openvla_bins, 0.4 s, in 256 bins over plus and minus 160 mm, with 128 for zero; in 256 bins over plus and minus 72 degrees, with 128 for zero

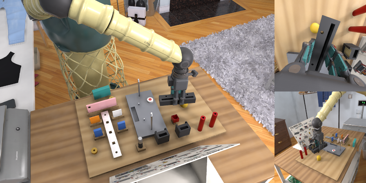R 186 28 1031, 5 69 73, 7 72 -69, 40. Base. Camera 894, -4 -69 -73

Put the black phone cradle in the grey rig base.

78 135 132 125 78 76 70 128 128 128
